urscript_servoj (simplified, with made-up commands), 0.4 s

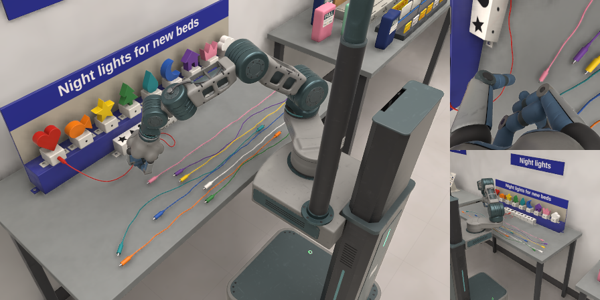R joints 41 -110 46 71 25 48 -112, 471 350 81, 33 9 -94, -89 34 -29, 18, tips 0 -39 158, -16 0 127, 0 -2 144, 22 0 96. Torso joints 577. Base. Camera -391 924 1056, 49 -56 -67, -75 -66 0
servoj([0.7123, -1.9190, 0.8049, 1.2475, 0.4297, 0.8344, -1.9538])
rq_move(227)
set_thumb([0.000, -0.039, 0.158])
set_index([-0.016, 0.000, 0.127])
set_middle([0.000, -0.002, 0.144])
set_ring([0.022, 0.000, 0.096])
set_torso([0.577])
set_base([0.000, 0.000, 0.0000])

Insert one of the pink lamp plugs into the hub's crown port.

servoj([0.8582, -2.1227, 0.7202, 1.5229, 0.4615, 0.5787, -2.1031])
rq_move(250)
set_index([-0.017, 0.000, 0.127])
set_middle([0.000, -0.012, 0.136])
set_ring([0.023, 0.000, 0.099])
